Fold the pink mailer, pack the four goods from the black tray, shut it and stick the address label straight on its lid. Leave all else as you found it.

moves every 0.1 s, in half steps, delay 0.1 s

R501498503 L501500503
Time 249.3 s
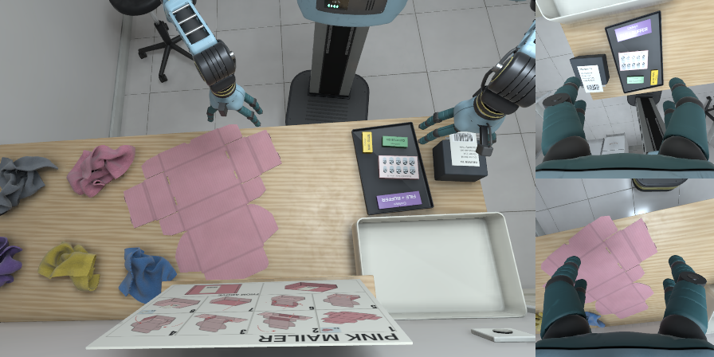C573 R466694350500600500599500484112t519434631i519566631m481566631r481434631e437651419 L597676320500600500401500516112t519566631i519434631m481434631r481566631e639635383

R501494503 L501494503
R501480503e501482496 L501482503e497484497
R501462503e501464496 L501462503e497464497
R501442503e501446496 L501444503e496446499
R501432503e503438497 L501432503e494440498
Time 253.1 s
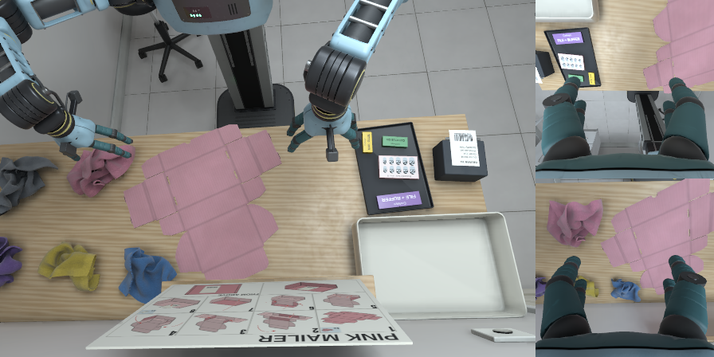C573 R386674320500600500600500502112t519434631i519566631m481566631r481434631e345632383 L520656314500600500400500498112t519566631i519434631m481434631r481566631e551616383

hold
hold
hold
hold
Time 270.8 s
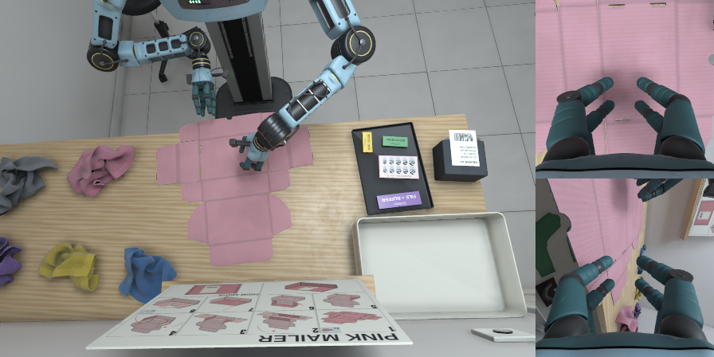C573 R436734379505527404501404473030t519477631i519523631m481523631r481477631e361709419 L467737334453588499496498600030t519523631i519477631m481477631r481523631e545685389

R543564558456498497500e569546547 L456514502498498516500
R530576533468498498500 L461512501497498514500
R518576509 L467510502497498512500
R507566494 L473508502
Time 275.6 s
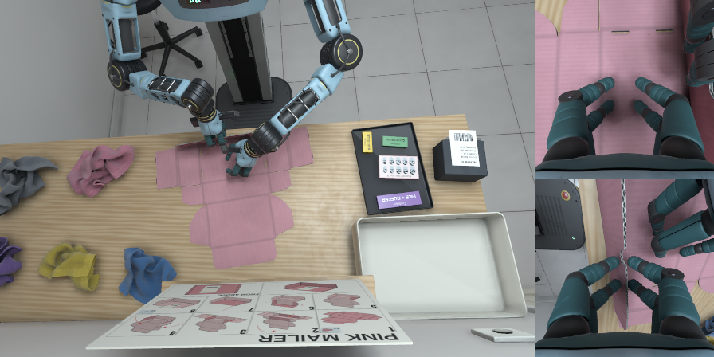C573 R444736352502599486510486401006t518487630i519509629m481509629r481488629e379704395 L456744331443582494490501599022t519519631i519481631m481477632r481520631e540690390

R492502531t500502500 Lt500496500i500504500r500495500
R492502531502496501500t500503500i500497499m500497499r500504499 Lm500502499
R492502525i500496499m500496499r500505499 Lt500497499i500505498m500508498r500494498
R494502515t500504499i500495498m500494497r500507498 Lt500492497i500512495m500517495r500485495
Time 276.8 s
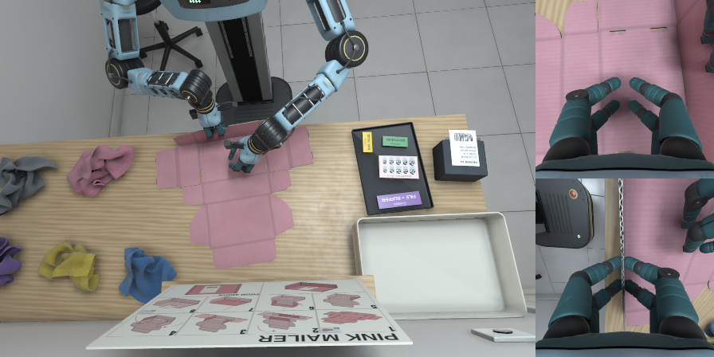C573 R443736358502599488514488402000t518491629i519505628m481505628r481491630e377705397 L461740333442581492495506600011t519514631i519486631m481484632r481514631e545689392

Rt500510495i500485491m500484491r500517491 L589478536438554510500
Ri500484490r500518491 L587488535435558511500
Rt500511495i500483490m500482490r500519491 L585492534435558511500
Ri500482489m500481489r500520490 L585494534435558511500
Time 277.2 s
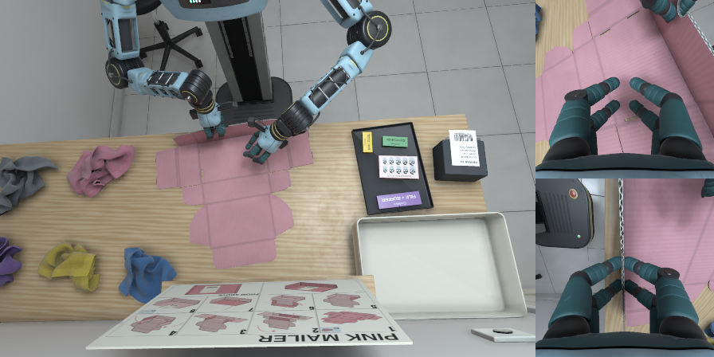C573 R443736358502599488513488402000t518491629i519505627m481505628r481491629e377705398 L476735339433573484524542587012t519514631i519486631m481485631r481514631e563685407

R496510499t500512494i500481488m500480488r500521489 L585494534435558511500
Rt500513494i500480487m500479487r500522488 L585494534435558511500
Rt500514493i500479486m500478486r500523487 L584494538435556512500
Ri500478486m500477485r500524487 L583496544435556512500e532478560
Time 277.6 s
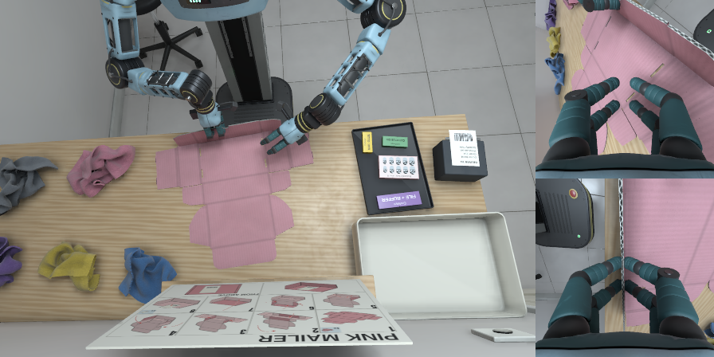C573 R443736358502599488514488402000t518491629i519504627m481504628r481491629e377705397 L490733344424562482545570555012t519514631i519486631m481485631r481514631e571682419

Rt500515493i500477485m500477484r500525486 L578502564438552516500
Rt500516492i500476484m500476483r500526485 L567510592445544519500
Ri500475482m500475482r500527484 L547520620458534520500
Rt500517491i500474481m500474481r500528483 L522528638472520521500
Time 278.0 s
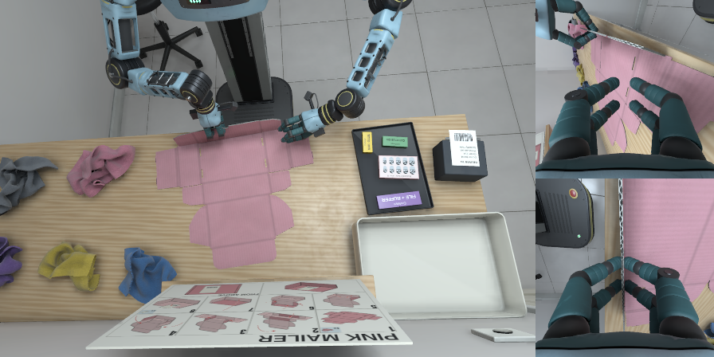C573 R443736358502599488514488402000t518491629i519504627m481504627r481491629e377705397 L501733353415551486548585520013t519514631i519485631m481485631r481514631e575678427

Ri500473480m500473480r500529482 L484536631475510518500
Rt500518490m500472479r500530481 L440542607471504512500
Rt500519489i500472478m500472478r500531480 L424536554467502506500e491528522
Ri500471477m500471477 L442520488471502501500e481548499
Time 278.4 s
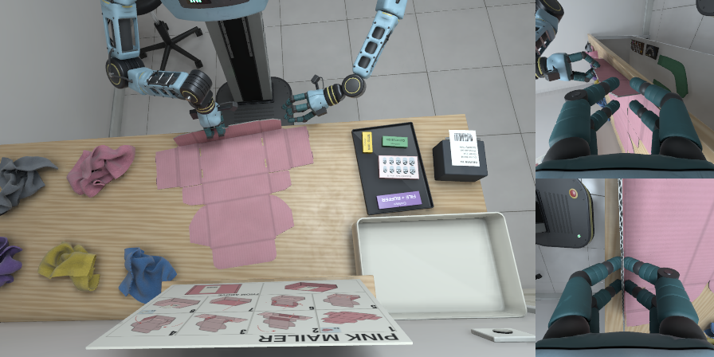C573 R443736358502599488514488402000t518491629i519504627m481504627r481492629e377705397 L499739375409539484540592498013t519514631i519485631m481485631r481515631e578674439

Rt500520489i500470476m500470476r500532478 L461500426480502501500e474558472
Rt500521488i500469475m500469475r500533477 L464486386
L442482377496502499500
Rt500522487i500468473m500469474r500536474 L412480387499502497500
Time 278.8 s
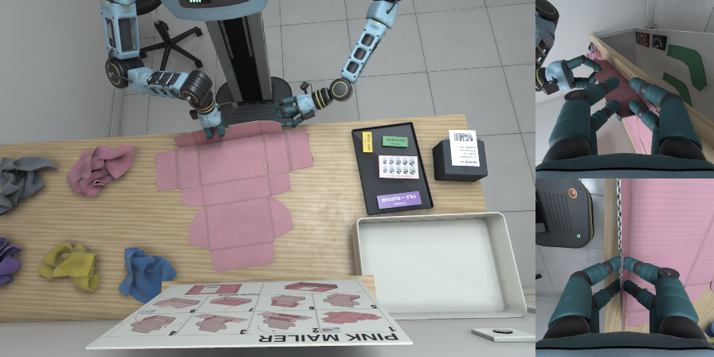C573 R443737358502599488513488402000t518492629i519504627m481503627r481491630e377705398 L492740364409536481539591487013t519514631i519485631m481486631r481515631e572685432

L390484421500508496500
Rt500523486i500467471m500468473r500538472 L381492463500516494500m500499501
Rt500524485i500466470m500468471r500539470 L392500500500520494500e457528440
L420506522500518496500i500495502e473516461
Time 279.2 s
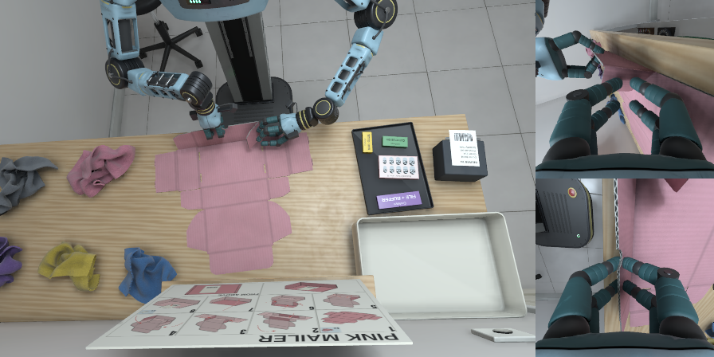C573 R443737358502599488513488402000t518491629i519503626m481503626r481491630e377705398 L475738352408538487539591485010t518514631i519488630m481485631r481515631e563693419

L454506524i500498500
L481504520
Rt500527484i500469473m500467471 L513502516500500500500t501502501
L547500512502494501500
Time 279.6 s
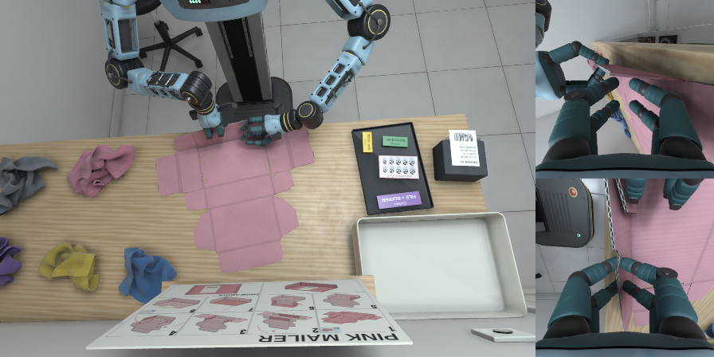C573 R443737358502599488514488402000t518489630i519501626m481503626r481491630e377705398 L468739354408539492540590482012t518513630i519485631m481485631r481515631e562694417

L584498512501488503500
L610496510501484503500
L613496509499482504500
L600496508499484504500
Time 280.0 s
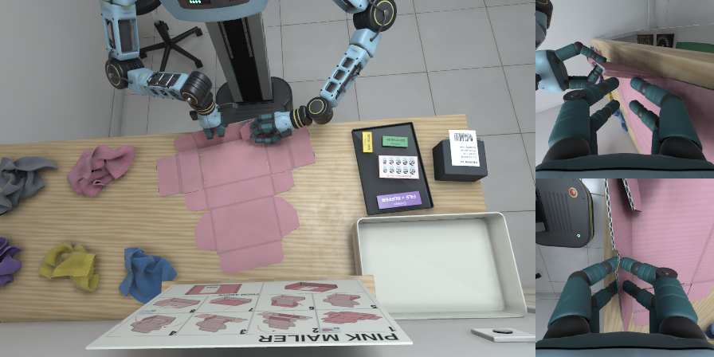C573 R443738358502599488514488402000t518489630i519501626m481503626r481491630e377705398 L481738356409538487540590485014t519515631i519485631m481485631r481515631e569689426

L575496506499488502500
hold
L518498503t500499500
hold
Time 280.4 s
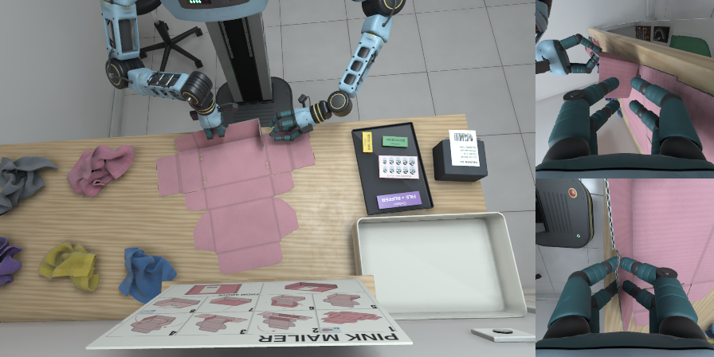C573 R443738358502599488514488402000t518489630i519501626m481503626r481491630e377705398 L493738356409537481540591487014t519515631i519485631m481485631r481515631e572685430

hold
hold
hold
hold
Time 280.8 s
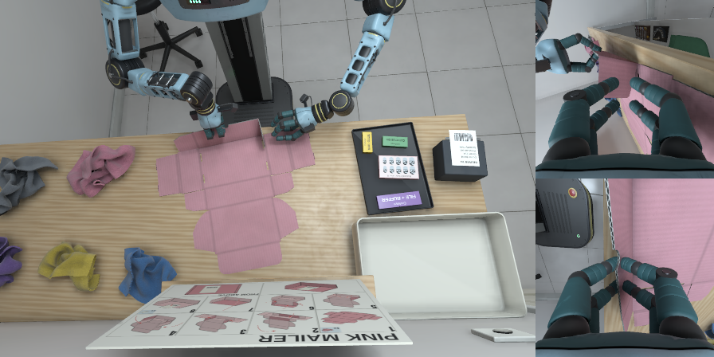C573 R443738358502599488513488402000t518490630i519501626m481503626r481491630e377705398 L493738356409537481540591487013t519514631i519485631m481485631r481515631e572685430

hold
R497502503
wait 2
R497500501
hold
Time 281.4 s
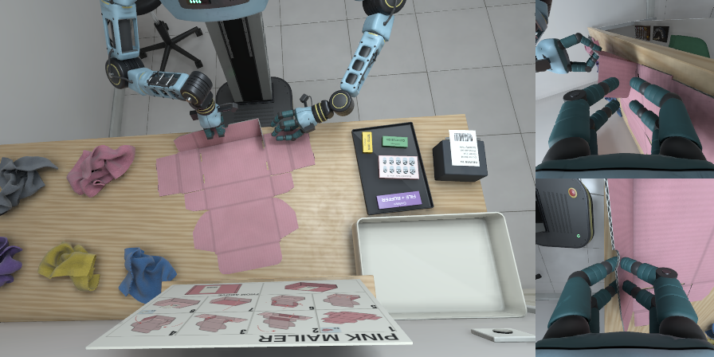C573 R443738358502599488513488402000t518489630i519501626m481502626r481491630e377705398 L493738356409537481540591487013t519514631i519485631m481485631r481515631e572685430

hold
R500488511494502500500 L512490487510500502500t500511500i500490501m500490500r500511500e502492486
R502476522487504499500 L528478473520500504500
R503464536483504500500 L544468455530500506500r500509500
R505456541481506499500 L551464447536502506500i500496500
R505448545481506499500e495496496 L552462441537504504500
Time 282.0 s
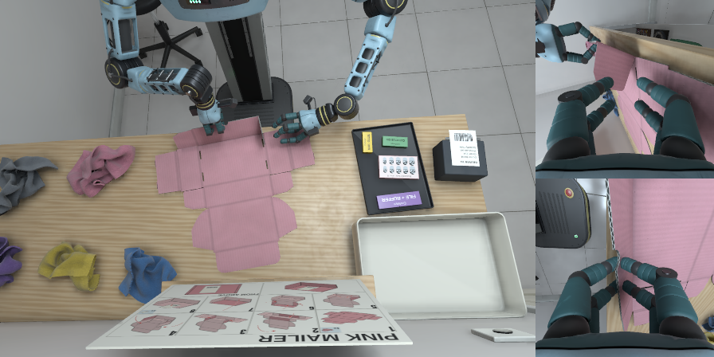C573 R443734361502598481512481403000t518490630i519501626m481502626r481491630e376706399 L498735352408537485538593498032t519525631i519476632m481476632r481524631e572684425

R507444548479506498500e494484483 L549462438535506503500
R507440548479506498500t501527483r499539469e495470465 L541462435529508503500
R508440549479506498500e495450444 L537466431523510503500
R508440549479508498500e495424421 L533472429518510503500
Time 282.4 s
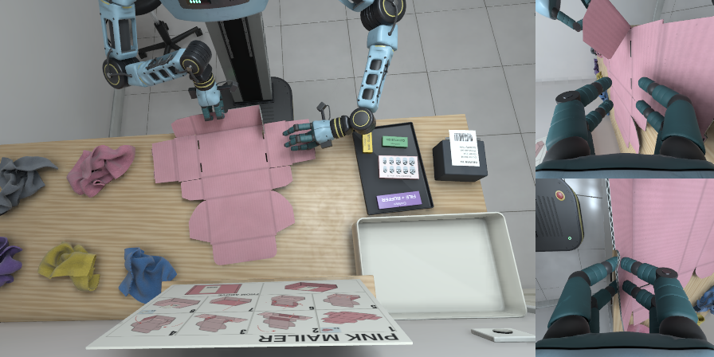C573 R445726368502596471509471405000t518490630i519501626m481502626r481491630e375704397 L505730343407537494536592513034t519525631i519475631m481475631r481525631e569685418

R507442546480508501500e502402408 L529478428516510502500
R504446543480508501500e511392409 L524490430516510502500
R504450538481506499500e519392421 L518504438514510502500
R504456534481506499500e525398432 L506524468513508501500
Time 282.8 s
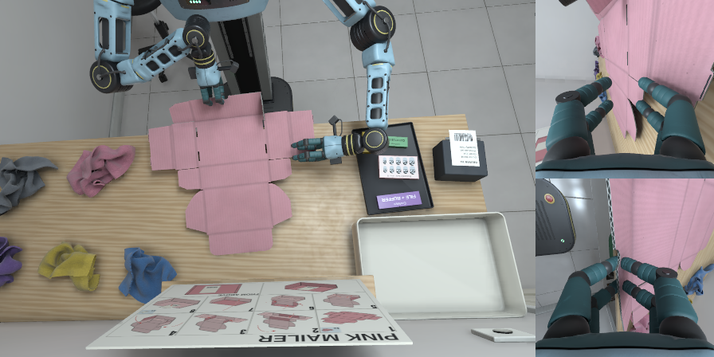C573 R447715375501591458504458409000t519490629i519501626m481502626r481491630e376686381 L511726330406535505535591521034t519525631i519475631m481475631r481525631e556685399

R501462529484504498500e527410448 L495542502511506500500
R500474522484502498500e523428464 L488548523507504499500
R501484513486500498500e513452477 L486544529
R500494506490500498500e506472490 L489528522
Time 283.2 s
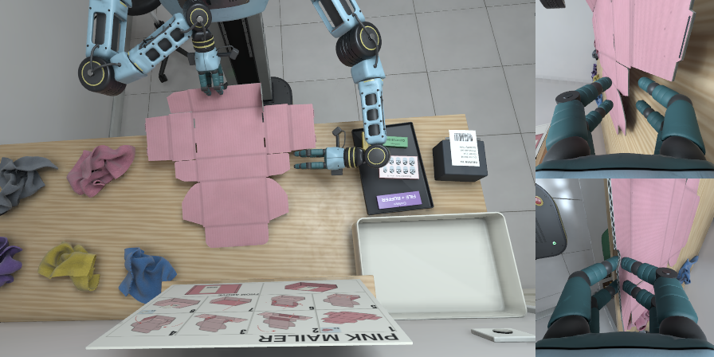C573 R447710379501586449502449414000t519490629i519501626m481502626r481491630e380674374 L511732329406533510535590525034t519525631i519475631m481475631r481525631e551687394

hold
L496504505
hold
hold
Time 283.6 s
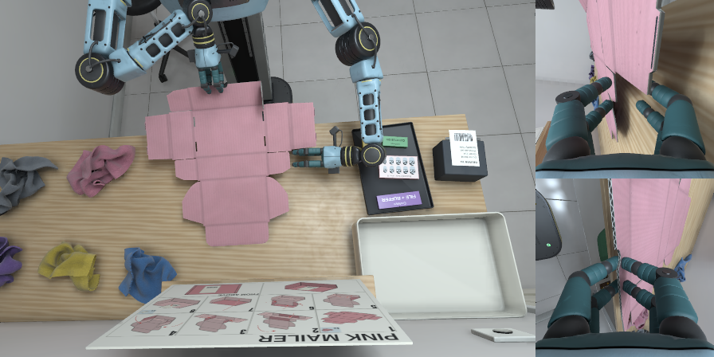C573 R447709379501584446501446416000t519490629i519501626m481503626r481491630e380672373 L510735330406534510535590526034t519525631i519475631m481475631r481525631e551688395

hold
hold
hold
L497498503
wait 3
L485492500502498501500t500494500i500506500m500506500r500494500
L471490497504496500500
L461488495504496500500t500494500m500506500
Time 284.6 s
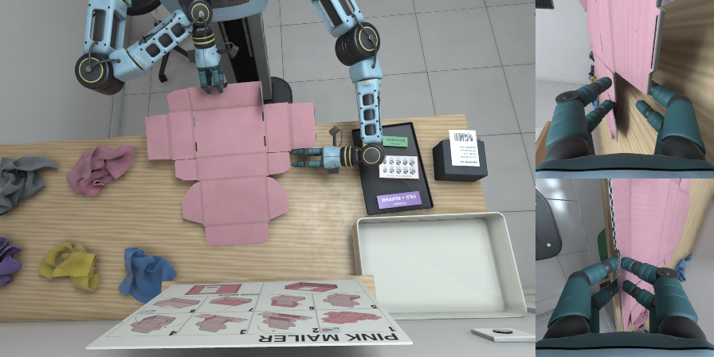C573 R447709379501584446501446416000t519490629i519501626m481503626r481491630e380672373 L509735330406534510535590526029t519523631i519477631m481477632r481523631e551688396

L457490495504496500500t500494500i500506500m500506500r500494500
L456494497t500494500i500506500m500506500r500494500
L460496499t500494500i500506500m500506500r500494500
L470498501t500494500i500506500m500506500r500494500
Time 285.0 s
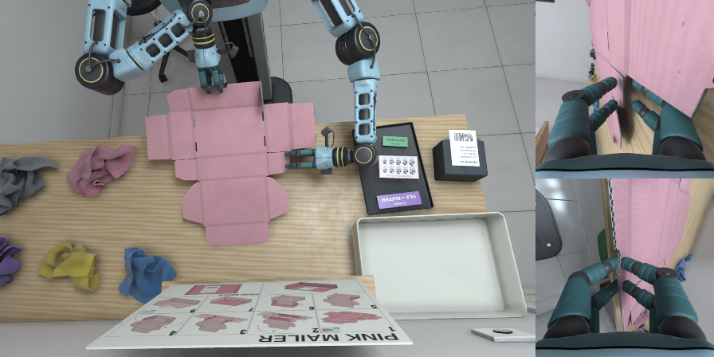C573 R447709379501584446501446416000t519490629i519501626m481503626r481491630e380672373 L502734329406534509535589529015t519515631i519484631m481484632r481516631e551689396

Lt500494500i500506500m500506500r500494500
Lt500494500i500506500m500506500r500494500
Lt500494500i500506500m500506500r500494500
Lt500499500i500506500m500501500r500494500
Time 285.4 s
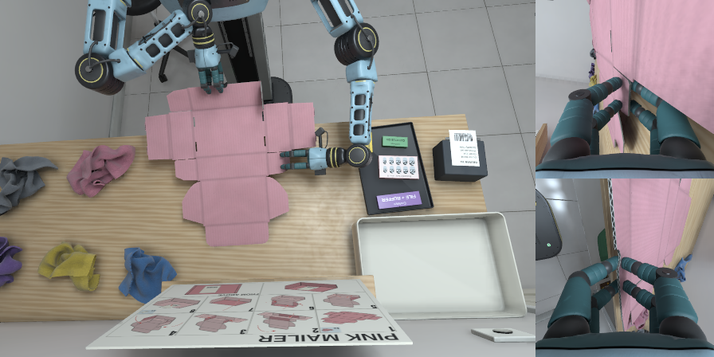C573 R447709379501584446501446416000t519490629i519501626m481503626r481491630e380672373 L500734329406534509535589529003t519509632i519490631m481490632r481510631e551689396

L499496504499502497500t500493496i500510495m500511495r500490495
R499506504502500501500e496496499 L497494501497504486500t500481488i500528482m500529482r500473483
R499516504504500500500e493488497 L496488500496508473500t500471480i500540466m500541466r500461467
R498526506509500499500e488482497 L491486501494512457500t500470478i500542461m500543462r500459463
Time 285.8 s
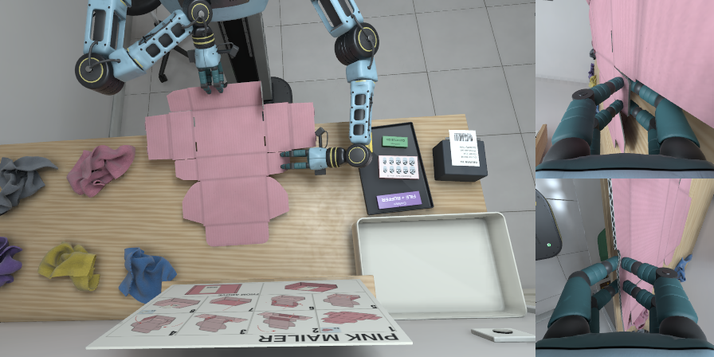C573 R447710379501585447502447415000t519490629i519501626m481503626r481491630e380672373 L500733329407535509536589529000t519507631i519492631m481492631r481507631e551689396

R496532505513500501500e486476497 L485482500492516445500i500541462m500541463
R497538503515500500500e484476498 L478480502487516436500i500541463
R497542501517500500500e483486500 L470478505479516429500
R497546501517500500500 L462476515469514423500t500471480
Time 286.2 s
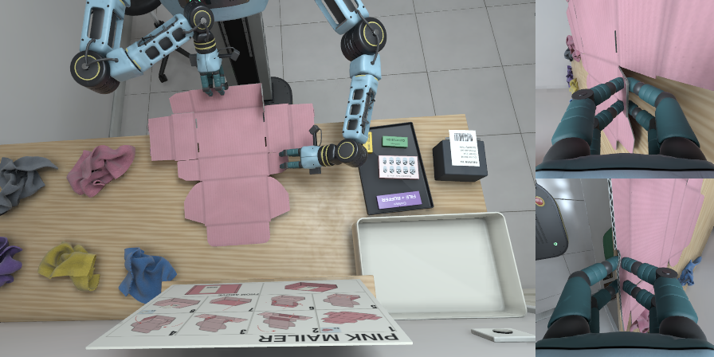C573 R447715380501588452502452412000t519490629i519501626m481503626r481491630e379669373 L498732329421559514561576522000t519506630i519494630m481494630r481506630e554683395

R498548499520500499500 L454476523457512418500
R498550499520500499500 L446482532452506416500e513452488
R499550497520502499500 L441490539447502416500
R500550496517502500500 L437502544449496419500
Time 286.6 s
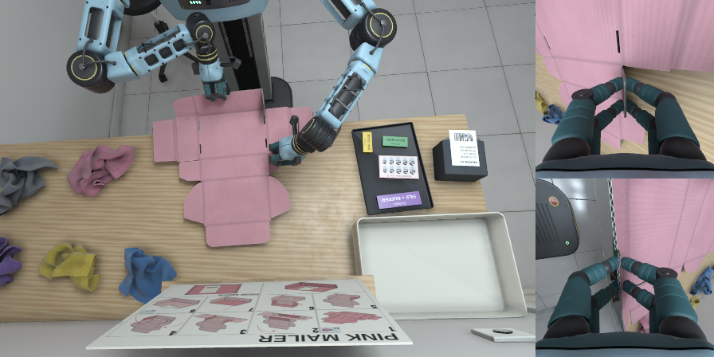C573 R447724380501593463502463407000t519490629i519501626m481503627r481491630e375671374 L492729332461592499592539503000t519505629i519493631m481494630r481506630e558674393

R500550494517500500500 L440510543447490427500
R501546492516500498500 L454516540449490449500t500473481i500542462
R499542491516500498500 L470520537451494472500
R500536494512500498500 L485524537458498487500
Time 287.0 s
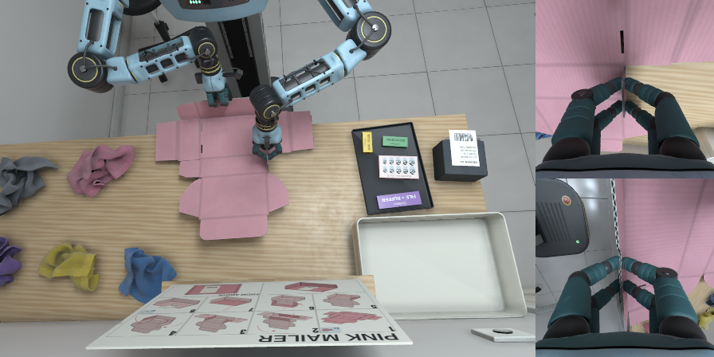C573 R447732379500596473502473404000t519490629i519502627m481503627r481491630e373674376 L484731337499595470600502502000t519504629i519493631m481493630r481505630e553674388

R502530494510500497500 L493524534465502497500
R501520496505500498500t500526485i500468471m500467470 L497516525477502499500
Lt500474482i500542461m500541463
R501502498
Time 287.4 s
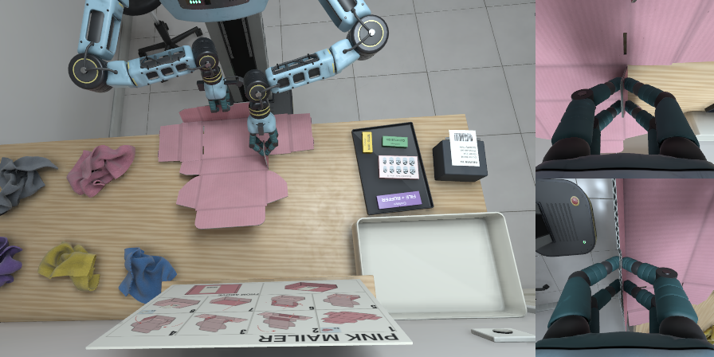C573 R447737379500598479502479402000t519490629i519502627m481503627r481491630e372676377 L483734341502588453600500503000t519504629i519492631m481493630r481505630e554676390

hold
hold
Lt500491496i500530479r500461465
Lt500520502i500494498m500542462
Lt500524504i500492499
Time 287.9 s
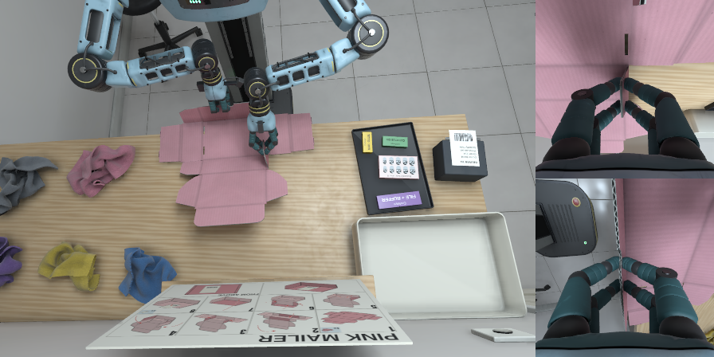C573 R447737379501598480502480402000t519490629i519502627m481503627r481491630e372676377 L483734341501587451600500503000t519505629i519492631m481493631r481505630e554676391

Lt500525504
Lt500525501i500492498
Lt500522498i500488500
Lt500515498i500486501
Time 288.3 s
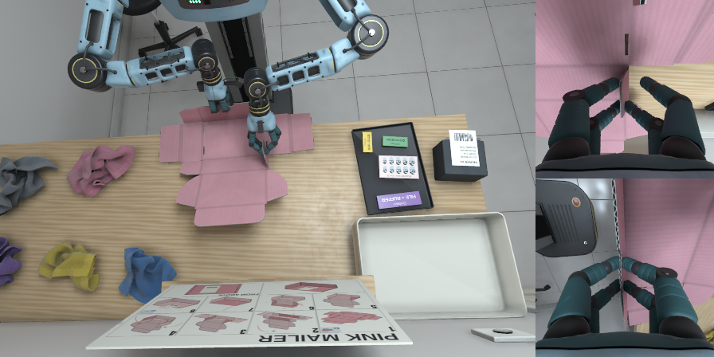C573 R447737379501598480502480402000t519490629i519502627m481503627r481491630e372676377 L483734341501587451600500502035t519535633i519484629m481493631r481505630e554676391

Lt500506498i500490502
hold
hold
R501500496496498500500 L499504513506500500500
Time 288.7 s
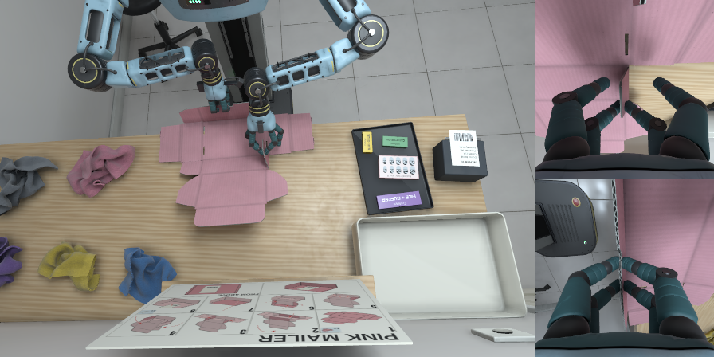C573 R447737379501598480502480402000t519490629i519502627m481503627r481491630e372676377 L483734341501587451600500502056t519545630i519473631m481493631r481505629e554676391

R502500494494498500500 L500502522513500501500
R503500493496496500500 L500502532517500500500
R502500490503498499500 L500502539522500500500
R503500486511498500500i500468470m500466469 L500504543526500500500
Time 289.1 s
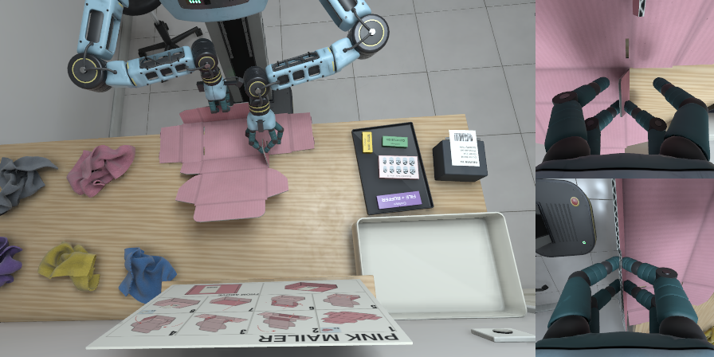C573 R447737379501598478503478402000t519490629i519502627m481503627r481491630e372676377 L483734343501589455600500503056t519544630i519472631m481493631r481505629e555676391

R503500482519500501500 L501506546528500500500
R501502481521500502500e499492497 L500510548530500501500
R501502481522502500500e499492497 L500512548530500501500
L499516545530500501500
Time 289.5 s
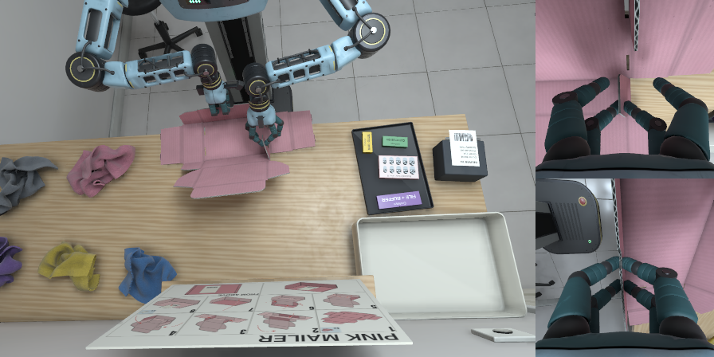C573 R447737377500599488504488401000t519490629i519502627m481503627r481491630e371675377 L483734349501594466600500503056t519544630i519472631m481492631r481504629e555676391

R502504490 L497518540528500500500
L497518533526500500500
L498516527522500500500
L498514521517500500500
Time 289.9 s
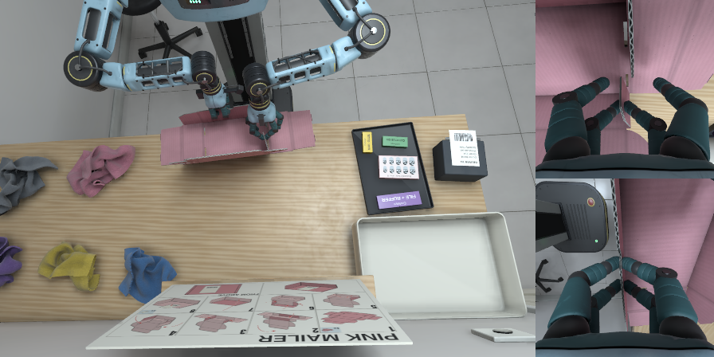C573 R447736376500600494504494400000t519490629i519502627m481503627r481491630e371674376 L483736356501598480600500504056t519544630i519472631m481492631r481504629e555677391

hold
hold
hold
hold
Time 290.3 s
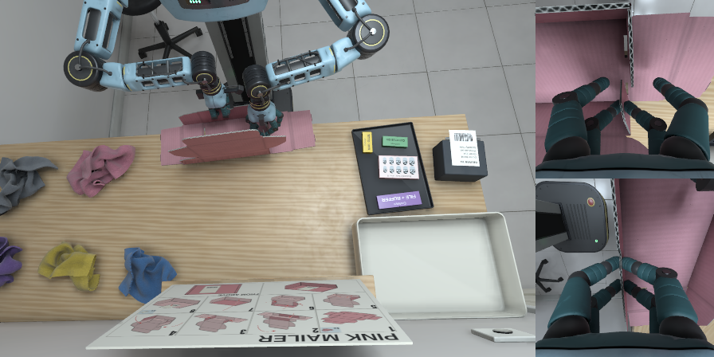C573 R447736376500600494504494400000t519490629i519502627m481503627r481491630e371674376 L483737358500599484600500505056t519544630i519472631m481492631r481504629e555677391

R501504498 L499504504504504500500
R501502498498504499500 L497504503
R500502500498506499500 L495504502504506500500e494494493
R500502500498508499500t500526485m500466467r500538470 L493504501504508500500
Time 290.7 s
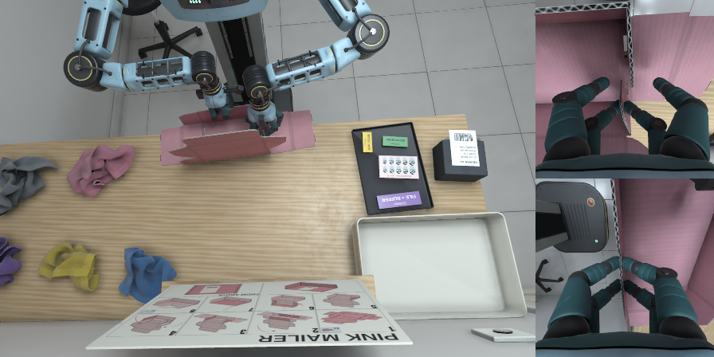C573 R447736376500600494504494400000t519490629i519502627m481504627r481492630e371674376 L483737358500599484600500503056t519544630i519472631m481492631r481504629e554677391

R502502501498510499500 L492506503504510500500
R502504501498510499500 L492506503504510500500
R502504501498510499500 L492508503504508500500
R500506500m500464466r500537471 L492508503504508500500
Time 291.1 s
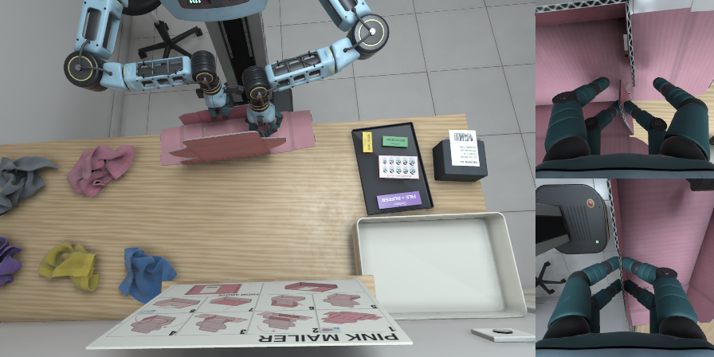C573 R447736376500600494500494400000t518489629i519502626m481505627r481493629e371674377 L482737357500599484600500499056t519544630i519472631m481493631r481505629e554676390

hold
R501506498498506499500
L497508503
hold
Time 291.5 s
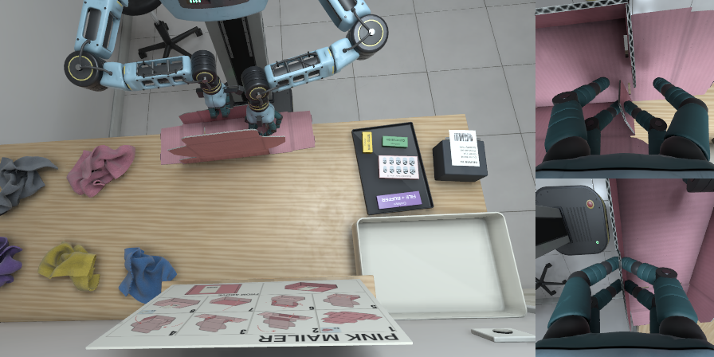C573 R447736376500600494498494400000t518489629i519501626m481505627r481493629e371674377 L482738357500599484600500498056t519544630i519472631m481493631r481505629e554676390

hold
Rr500536472 L498508506504498500500
R500506496 L501508507506496500500
R500506494 L504508510508492501500
L506506511509490499500
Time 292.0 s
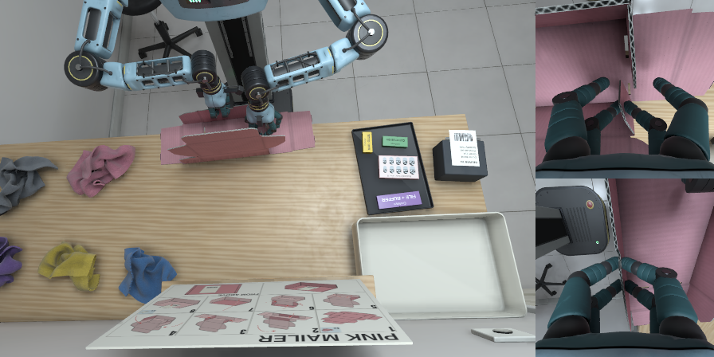C573 R447736376500600494498494400000t518489629i519501626m481505627r481493629e371674377 L482738357500599484600500499056t519544630i519472631m481492631r481505629e554676390

R500506494 L508506512509488499500
R500506494 L506506511509488499500
hold
hold
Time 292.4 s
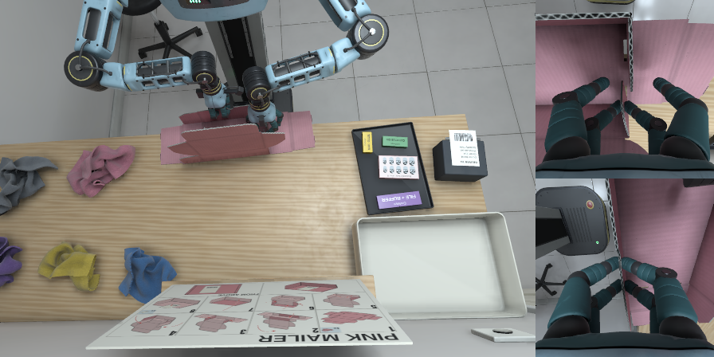C573 R447736376500600494498494400000t518489630i519501626m481505627r481493629e371674377 L483738358501599487600500506056t519544630i519472631m481493631r481504629e554676391

hold
hold
Rt500526486m500463465r500536473 Lt500478501i500510501
Lt500479503i500519495
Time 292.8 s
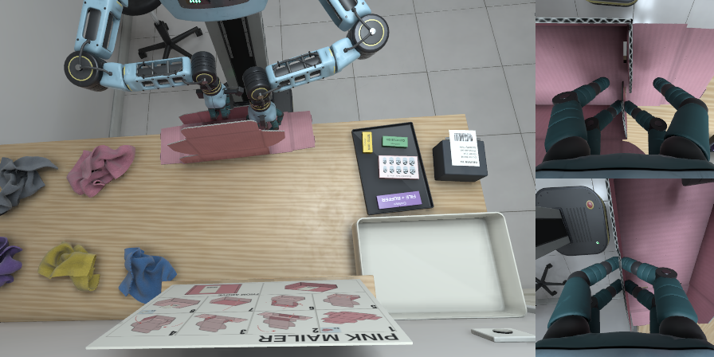C573 R447736375500600495498495400000t518489630i519501626m481505627r481493629e371674377 L483738359501599487600500508056t519544630i519472631m481493631r481504629e554677391

Lt500479502i500519495
Lt500479499i500518494
Lt500479497i500517492
Li500516492
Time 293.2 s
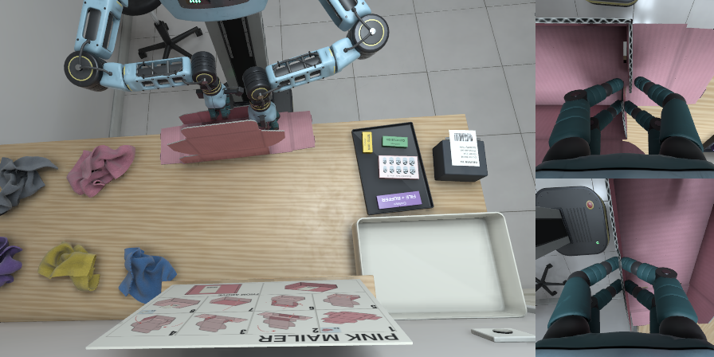C573 R447736375500600495498495400000t518489630i519501626m481505627r481492629e371674377 L483738359501599487600500508001t519512632i519495626m481493631r481504629e554677391

Lt500491497i500514492
Lt499487495i500516490
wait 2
R501502496 L500500504t500489495
R501498496 L501498503t500485492
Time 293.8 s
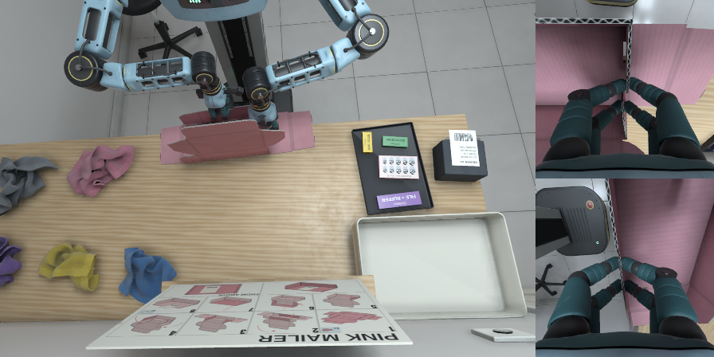C573 R447736375500600495498495400000t518489630i519501626m481505627r481492629e371674377 L483738359501599488600500508000t518510632i519496625m481493631r481504629e554677391

Rm500463463 L499496502504504501500t501480489
R503498499 L500498500t500476486
R504500501 L497498501504506501500t500473484
R505500504 L497498501504506500500t500472481i500517489
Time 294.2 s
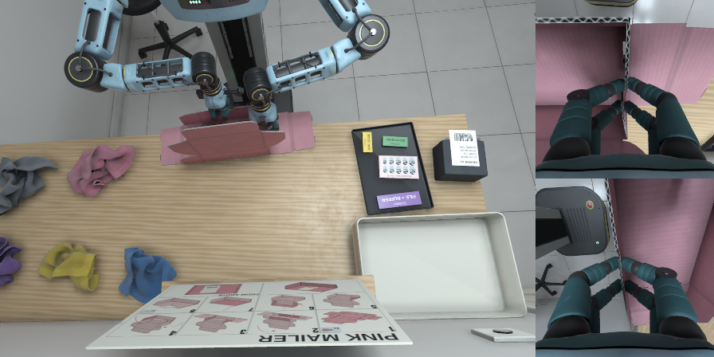C573 R447736375500600495498495400000t518489630i519501626m481505627r481492630e371674377 L484738358501599488600500506000t519507630i519494626m481493631r481505629e555676391

Rt501527484 L498498499504506500500
R504500501 L498500499503506499500
R504502501 L498504499502506501500
R504506501 L497506501
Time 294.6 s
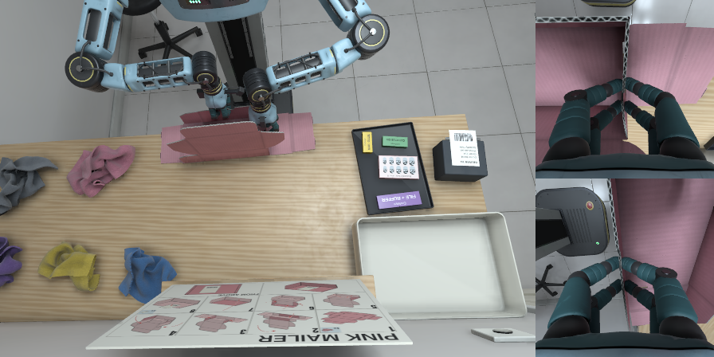C573 R448736375500600494497494400000t518489630i519501626m481504627r481492630e372674376 L484738358501599488600499503000t519505629i519492626m481493631r481505629e554676391

L499506504
hold
hold
hold
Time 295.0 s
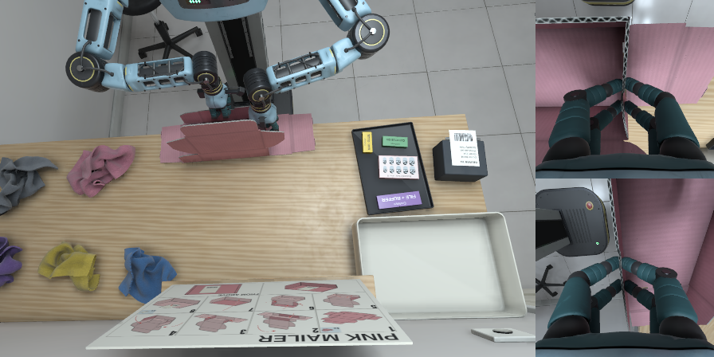C573 R448736375500600494497494400000t518489629i519501627m481504627r481492630e372674376 L484738358501599487600500502000t519504629i519492625m481493631r481505629e554676391

R502504501500500500500t500514494i500481487m500478485r500520489 L499506502502500501500t500493497i500506500m500524486r500480489
Rt500500501i500501500m500500501r500501500 L499508502498502499500t500482489i500522489m500533477r500472480
Rt500498500i500502500m500502500r500498500 L499510502494502500500t499473480i500533476m500543461r500461465
L499510502494500500500i500534475
R501496503 L499510502496500500500t500473480
